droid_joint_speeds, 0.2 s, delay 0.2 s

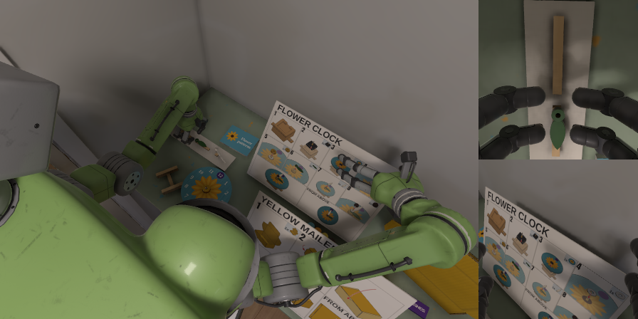R joints 58 -9 60 85 118 -144 101, 460 -418 360, 74 35 -57, 43 -90 0, 126, tips 18 -74 147, 18 74 147, -18 74 147, -18 -74 147. L joints -7 7 32 62 40 -126 -143, 539 157 41, 1 8 -100, 97 -24 -1, 21, tips 18 18 130, 18 -18 131, -18 -19 131, -18 18 131. Torso joints 760. Base. Camera 39 -274 991, 43 21 -88, 40 -92 -2

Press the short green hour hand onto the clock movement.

[0.00, 0.00, 0.00, 0.00, 0.00, 0.00, 0.00, 0.00, 0.000, 0.000, 0.000, 0.000, 0.000, 0.000, 0.000, 0.000, 0.000, 0.000, 0.000, 0.000, 0.01, 0.00, -0.10, -0.01, -0.10, 0.20, -0.11, 0.84, 0.000, 0.000, 0.000, 0.000, 0.000, 0.000, 0.000, 0.000, 0.000, 0.000, 0.000, 0.000, 0.000, 0.000, 0.000, 0.00]
